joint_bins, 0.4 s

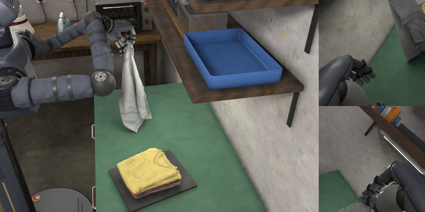R joints 90 8 -64 101 43 -86 56, 546 114 1249, 33 16 -93, 83 41 37, 0, tips 15 37 125, 21 49 125, 7 49 126, -13 47 122, -28 49 109. L joints 11 60 11 101 94 -72 -35, 507 391 1061, 20 -19 -96, -71 65 -28, 47, tips 15 -15 124, 21 -78 125, 4 -77 125, -13 -78 122, -27 -80 109. Torso joints 747. Base. Camera 387 -1309 1856, 17 81 -56, 98 -22 -2

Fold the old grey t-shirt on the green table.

152 124 130 124 143 100 145 0 128 128 128 128 128 128 128 128 128 128 128 128 128 128 128 139 116 122 109 149 117 88 125 128 128 128 128 128 128 128 128 128 128 128 128 128 128 128 128 128 128 128
